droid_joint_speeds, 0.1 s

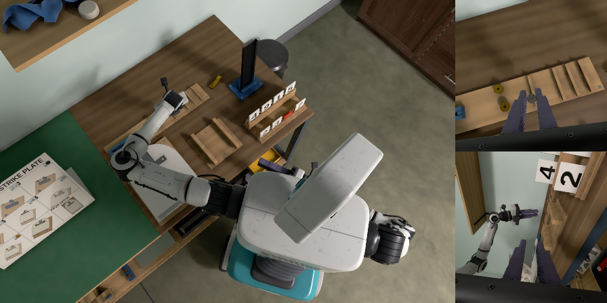R joints 21 32 -77 106 -7 11 -56, 302 144 102, 19 98 1, 1 1 -100, 22. L joints 17 84 -30 99 -121 66 66, 445 588 82, 30 31 -90, 73 -69 0, 19. Torso joints 332. Base. Camera -155 145 1388, 34 10 -94, 27 -96 -1

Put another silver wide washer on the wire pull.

[0.00, 0.00, 0.00, 0.00, 0.00, 0.00, 0.00, 0.83, -0.44, 1.37, -0.72, 0.74, 0.48, -1.49, 0.20, 0.90, 0.000, 0.000, 0.000, 0.00]
